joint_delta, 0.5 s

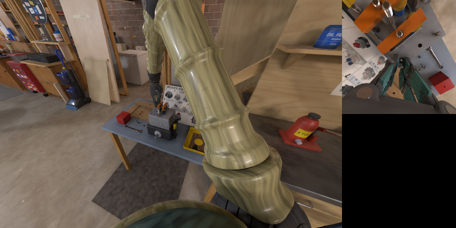R joints 139 0 -14 93 12 -48 1, 797 -343 214, 0 0 -100, 34 94 0, 12. Torso joints 601. Base. Head -32 38. Camera 123 -46 683, 67 -42 -62, -53 -85 0

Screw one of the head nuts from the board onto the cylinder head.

R504514517499470507445510 B500500500 E501500
